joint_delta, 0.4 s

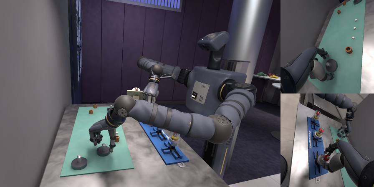R joints 105 41 -93 130 79 -59 43, 403 -26 965, 0 0 -100, 61 79 0, 29, tips 15 23 124, 24 67 126, 6 68 125, -10 43 56, -22 41 51. L joints 76 31 -62 60 87 -69 -30, 693 177 900, 0 0 -100, -61 79 0, 61, tips 14 -9 124, 24 -85 126, 6 -85 125, -10 -40 66, -21 -40 59. Torso joints 600. Base. Camera 777 749 1281, -35 -90 -27, -94 34 8

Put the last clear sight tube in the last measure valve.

R499501499500500500499510t500494500i500507500m500506500r500500501l501499500 L482498501496496516490499t500499500i500500500m500500500l500500500 B500500500
